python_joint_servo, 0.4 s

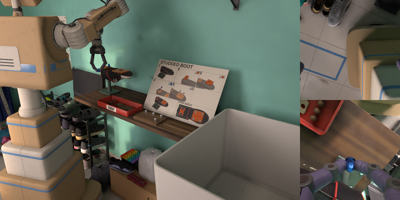R joints 121 25 -114 111 -71 21 80, 366 -201 943, -1 0 -100, -9 100 0, 8, tips 0 -12 145, 0 12 146. L joints 3 16 -35 120 35 -115 94, 272 219 727, 0 0 -100, 0 -100 0, 126, tips 0 75 146, 0 -74 147. Torso joints 462. Base. Camera -911 -860 1269, 91 24 -35, 26 -97 0
right.servo_j([2.110, 0.433, -1.985, 1.944, -1.232, 0.362, 1.388])
right.gripper.move(0.008)
right.move_thumb(0.000, -0.012, 0.145)
right.move_index(0.000, 0.012, 0.146)
left.servo_j([0.048, 0.286, -0.616, 2.087, 0.606, -2.002, 1.641])
left.gripper.move(0.126)
left.move_thumb(0.000, 0.075, 0.146)
left.move_index(0.000, -0.074, 0.147)
torso.move(0.462)
base.move(0.000, 0.000, 0.000)

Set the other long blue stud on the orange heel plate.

right.servo_j([2.117, 0.159, -2.147, 1.381, -1.194, 0.587, 0.982])
right.gripper.move(0.000)
right.move_thumb(0.000, 0.006, 0.136)
right.move_index(0.000, -0.016, 0.130)
left.servo_j([0.047, 0.285, -0.614, 2.087, 0.607, -2.002, 1.639])
